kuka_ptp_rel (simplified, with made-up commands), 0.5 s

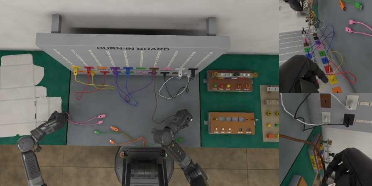R joints 12 7 -38 113 -54 -108 3, 388 -221 146, -8 -80 -59, 99 -12 4, 5, tips 17 33 106, 18 59 108, 7 45 63, -10 43 56, -22 42 51. L joints -15 51 27 90 108 -67 -135, 411 482 163, 81 0 -59, 0 100 -1, 17, tips 15 -24 124, 15 -69 125, 6 -43 74, -10 -40 66, -21 -39 60. Torso joints 383. Base. Camera 383 61 1275, 13 -1 -99, 1 -100 1

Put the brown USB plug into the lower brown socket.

R: PTP_REL {A1 -0.76, A2 7.35, A3 0.88, A4 11.92, A5 13.68, A6 8.94, A7 -11.27}
R: GRIP(0.0)
L: GRIP(16.5)
